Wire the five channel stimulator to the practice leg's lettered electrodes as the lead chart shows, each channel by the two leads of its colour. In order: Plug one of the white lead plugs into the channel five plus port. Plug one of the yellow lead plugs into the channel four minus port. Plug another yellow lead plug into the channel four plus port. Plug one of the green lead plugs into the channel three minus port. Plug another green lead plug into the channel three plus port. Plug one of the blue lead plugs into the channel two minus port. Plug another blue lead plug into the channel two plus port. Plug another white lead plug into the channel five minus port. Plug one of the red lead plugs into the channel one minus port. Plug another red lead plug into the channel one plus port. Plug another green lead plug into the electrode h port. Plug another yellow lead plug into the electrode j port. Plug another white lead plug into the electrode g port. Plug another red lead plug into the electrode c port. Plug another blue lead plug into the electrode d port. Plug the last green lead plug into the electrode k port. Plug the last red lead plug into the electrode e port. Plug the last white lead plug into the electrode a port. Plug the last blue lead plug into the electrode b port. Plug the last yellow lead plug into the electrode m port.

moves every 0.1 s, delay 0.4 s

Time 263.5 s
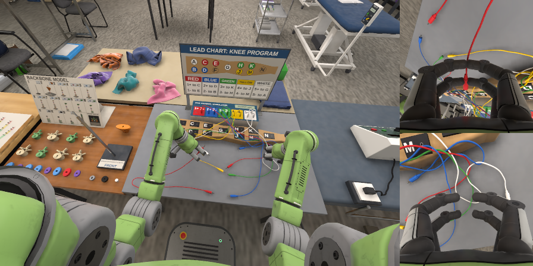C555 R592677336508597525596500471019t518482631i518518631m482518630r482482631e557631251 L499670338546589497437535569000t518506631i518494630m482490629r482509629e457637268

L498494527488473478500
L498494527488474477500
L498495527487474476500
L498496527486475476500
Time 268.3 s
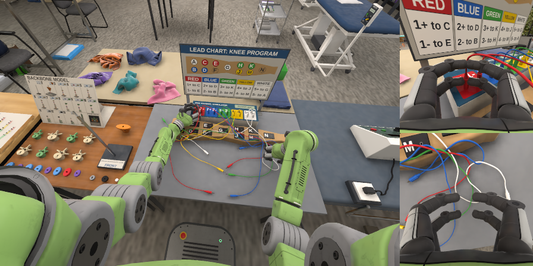C555 R592677337508597525596500471019t518482631i518518631m482518630r482482631e557631252 L497670415560499580580501440000t518505630i518495630m482490630r482510630e456633298

hold
R503488498 L500499499m500526480
R508478498 L500500499t500488490i500519485m500519486r500481486
R515478497 L500501499t500501497i500502495m500505496r500495496
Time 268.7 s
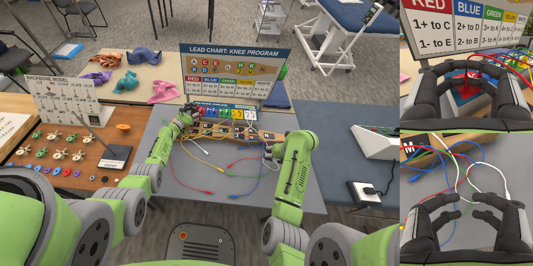C555 R592677336508597525596500471019t518482631i518518631m482518630r482482631e557631251 L497670414560500580580500440000t518505630i518495630m482490630r482510630e456634295

R521486497 Lt500511501i500489500m500494500r500506500
R524497497 Lt500512500i500487500m500492501r500508501
R524505497 Lt500510501i500488502m500492502r500508502
R515505498 L498498497t500503500i500495501m500495501r500505501
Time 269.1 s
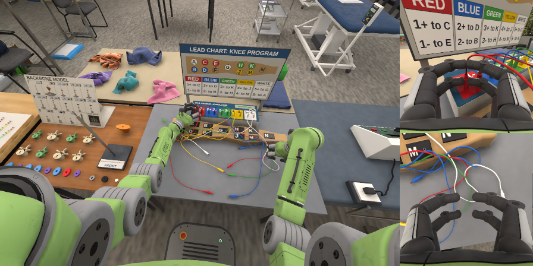C555 R594671336508596525596500471019t518482631i518518631m482518630r482482631e558629251 L497670414560500580580500440000t518506631i518495630m482490630r482510630e456633295

R505501498500500500500 L495497492m500499500r500501500
L491495486
L487494482m500501500r500499500
L483492477
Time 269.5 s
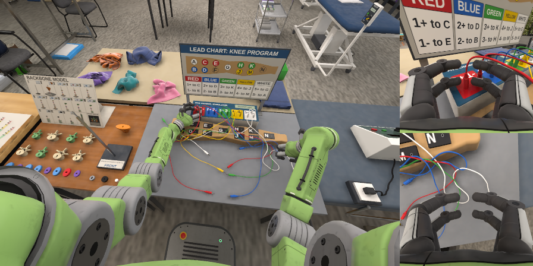C555 R604671335507597525596500471019t518482631i518518631m482518630r482482631e561628254 L497671414560500580580500440020t518518630i518483630m482482630r482517630e456633296

L480491473
L479490470
L477488470
L475485475500497499500
